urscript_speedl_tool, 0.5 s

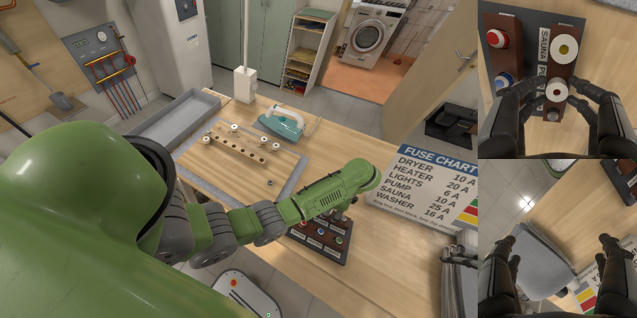R 590 562 23, 0 100 1, -29 -1 96, 126, tips 18 -74 147, 18 74 147, -18 74 147, -18 -74 147. L 344 702 285, 0 100 0, 38 0 92, 33, tips 19 25 146, 18 -25 147, -18 -25 146, -18 25 146. Base. Head 37 53. Camera 766, 0 80 60, 100 0 0

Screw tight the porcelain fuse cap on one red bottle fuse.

speedl(in_tool([0.000, 0.000, 0.000, 0.00, 0.00, 0.00]), a=5) # right
rq_move(0) # right
set_thumb([0.000, 0.000, 0.000]) # right
set_index([0.000, 0.000, 0.000]) # right
set_middle([0.000, 0.000, 0.000]) # right
set_ring([0.000, 0.000, 0.000]) # right
speedl(in_tool([0.000, -0.001, 0.001, 0.00, 0.00, -0.01]), a=5) # left
rq_move(211) # left
set_thumb([0.000, -0.013, -0.002]) # left
set_index([0.000, 0.019, -0.003]) # left
set_middle([0.000, 0.017, -0.003]) # left
set_ring([0.000, -0.018, -0.003]) # left
set_base([0.000, 0.000, 0.000])
set_head([0.00, 0.00])
